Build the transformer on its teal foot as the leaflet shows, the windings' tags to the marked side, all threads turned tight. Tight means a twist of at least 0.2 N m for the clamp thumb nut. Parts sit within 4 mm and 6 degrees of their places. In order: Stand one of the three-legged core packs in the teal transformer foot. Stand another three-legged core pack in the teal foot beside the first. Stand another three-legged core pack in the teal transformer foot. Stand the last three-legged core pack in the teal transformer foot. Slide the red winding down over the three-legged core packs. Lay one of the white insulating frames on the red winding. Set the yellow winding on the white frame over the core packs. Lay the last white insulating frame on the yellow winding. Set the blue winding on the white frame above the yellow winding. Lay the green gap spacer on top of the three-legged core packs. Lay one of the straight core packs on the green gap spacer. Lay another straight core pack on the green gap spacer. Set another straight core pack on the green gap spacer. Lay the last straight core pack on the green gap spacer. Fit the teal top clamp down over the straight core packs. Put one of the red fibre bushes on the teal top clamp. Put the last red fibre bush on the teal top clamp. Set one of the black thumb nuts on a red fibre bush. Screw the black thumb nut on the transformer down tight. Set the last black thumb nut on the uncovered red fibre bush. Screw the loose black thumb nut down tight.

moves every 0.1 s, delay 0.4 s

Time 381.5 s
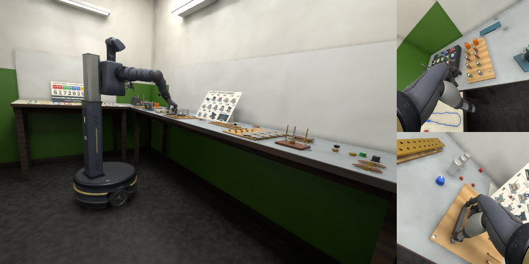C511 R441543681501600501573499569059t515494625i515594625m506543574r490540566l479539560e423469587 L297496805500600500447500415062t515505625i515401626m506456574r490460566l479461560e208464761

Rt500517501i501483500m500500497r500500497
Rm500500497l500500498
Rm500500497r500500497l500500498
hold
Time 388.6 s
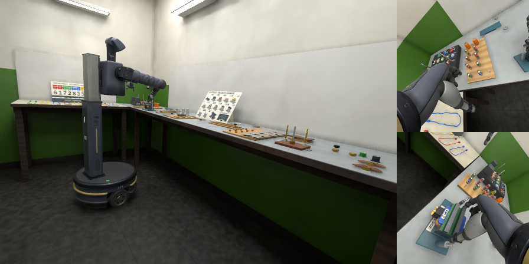C511 R364528779499600501429498571056t516496625i515591626m506545562r490543556l478541551e411477689 L297496805500600500447500415062t515505625i515401626m506456574r490460566l479461560e208464761

hold
hold
hold
R500499499
R500493499e501493501
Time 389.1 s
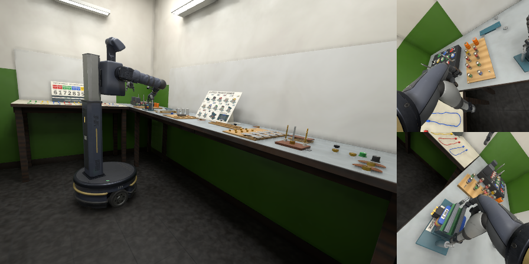C511 R364528779499600501429498571062t516493625i515595626m506545562r490543556l478541551e411477689 L297496805500600500447500415062t515505625i515401626m506456574r490460566l479461560e208464761

R501484499i500501500m500500501r500500501e502487501
R502470498i500504500m500499505r500499502l500499504
R505461495499502500500t499497499i500508499m500499506r500498506l500499503
R514460485499507500500t499496499i500508498m500500506r500499504l501497504
R526467473500512500500m500500506r500497504l501499504
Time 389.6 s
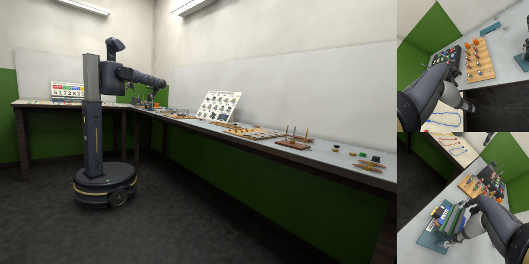C511 R364524779499600501429498571062t516493625i515595626m506545563r490543556l478541551e412474689 L297496805500600500447500415062t515505625i515401626m506456574r490460566l479461560e208464761

R538479462500517500500t500498499m500500505r500498504l501499504e535481453
R545490454500521500500m500499504e535486445
R547497451500522500500l500500502e532490438
R546500452500522501500r500501501e525492439
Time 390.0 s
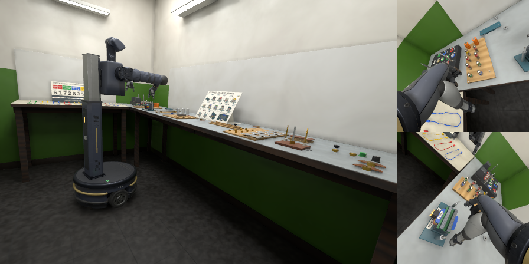C511 R370509772499600501436499577068t515490624i515602625m506544570r490541561l479539556e419466682 L297497805500600500447500415062t515505625i515401626m506456574r490460566l479461560e208464761

R546500452499522500500r500501501
R546500452499522500500r500501501
R547500452499522500500r500500501
R547500452500522500500
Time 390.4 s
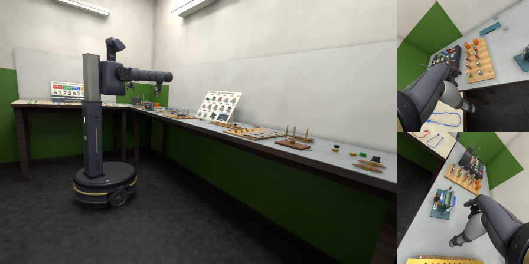C511 R392506750499600502468498595068t515489623i515601625m506543574r490540565l479539559e432461656 L297496805500600500447500415062t515505625i515401626m506456574r490460566l479461560e208464761

R547500452500522500500e499500440
R547500452499522500500e495500443
R547500453499522500500e491501448 Le500501500
R546500453499522500500
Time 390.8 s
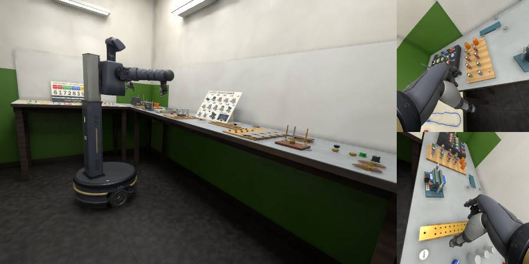C511 R410506731499600502496498600068t515489623i515601625m506543574r490540566l479539559e436461630 L297496805500600500447500415062t515505625i515401626m506456574r490460566l479461560e208464761

R546500452499522499500
R547499452499522499500
R547500452499522500500
R547501453500522500500
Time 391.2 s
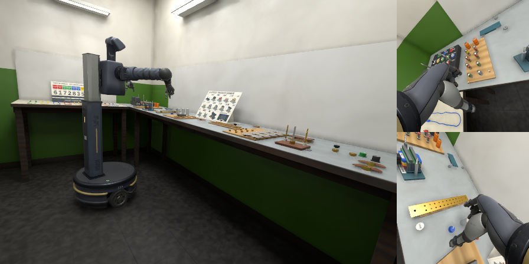C511 R432506708500600502533498594068t515489623i515601625m506543574r490540566l479539559e432462606 L297496805500600500447500415062t515505625i515401626m506456574r490460566l479461560e208464761

R545507454500521500500
R543514457499520500500
R534528466499516500500
R523542476499511499500
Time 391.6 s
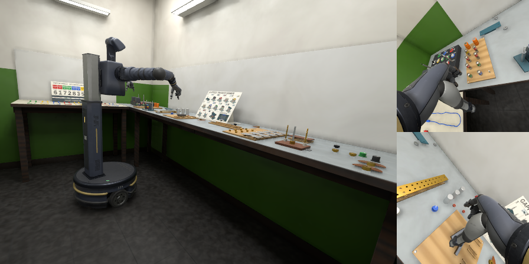C511 R452507687501600502562498579068t515489623i515601625m506543574r490540566l479539559e424464589 L297496805500600500447500415062t515505625i515401626m506456574r490460566l479461560e208464761

R512550488500506499500
R504549496
R500538500
R500523500
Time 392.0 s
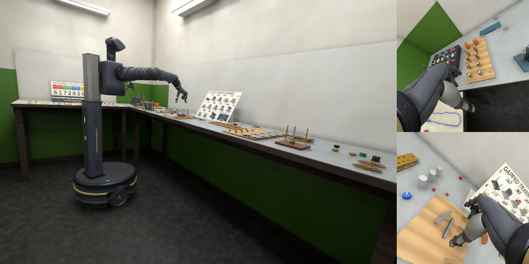C511 R464518674501600501576499565068t515489623i515601625m506543574r490540566l479539559e419465581 L297496805500600500447500415062t515505625i515401626m506456574r490460566l479461560e208464761

R499510500
hold
hold
R500500500
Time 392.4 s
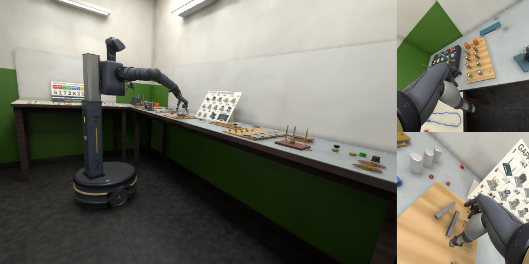C511 R465534673501600501577499563068t515489623i515601625m506543574r490540566l479539559e420467583 L297496805500600500447500415062t515505625i515401626m506456574r490460566l479461560e208464761

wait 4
R500507500
R500515500
R500518500499499500500
R501517500
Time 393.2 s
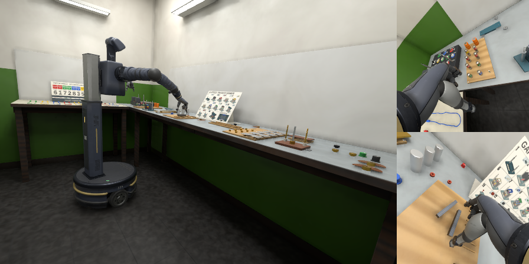C511 R465535673501600501577498563068t515489623i515601625m506543574r490540566l479539559e420467583 L297496805500600500447500415062t515505625i515401626m506456574r490460566l479461560e208464761

R500510501
R500503500
hold
Rt500509501i500497500
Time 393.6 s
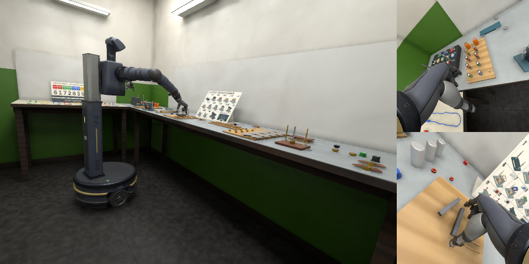C511 R465542673501600500577499564068t515489623i515601625m506543574r490540566l479539559e421468585 L297496805500600500447500415062t515505625i515401626m506456574r490460566l479461560e208464761

Rt500510501i500496500
Rt500509501i500497500
Rt499507501i500504499
Rt500508501i500501500
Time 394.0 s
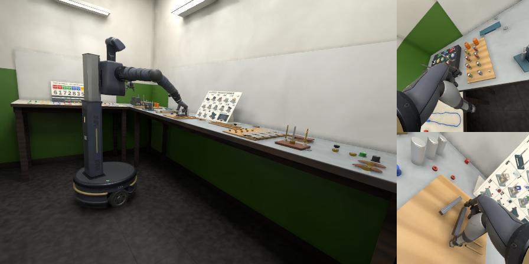C511 R465543673501600500577499564062t516494624i515598626m506543574r490540566l479539559e422468585 L297496805500600500447500415062t515505625i515401626m506456574r490460566l479461560e208464761

Rt500514501i500492501m500500497r500501498l500500498
Rt501516501i501482503r500500497l501500497
Rm500500497
Rt501517500i501482502m500500497r500500497l501501497
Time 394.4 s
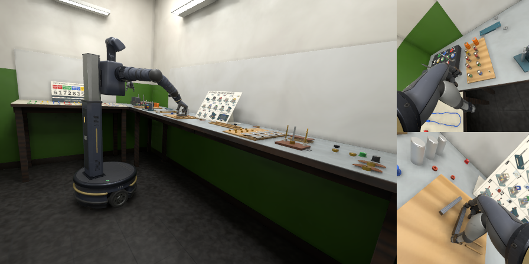C511 R465543673501600500577499564055t515501625i515598626m506543574r490540566l479539559e422468585 L297496805500600500447500415062t515505625i515401626m506456574r490460566l479461560e208464761

Rm500500497r500500497
R499500500500500501500i500485501m500500497l500500498
R500500500m500500497r500500497l500500498
hold
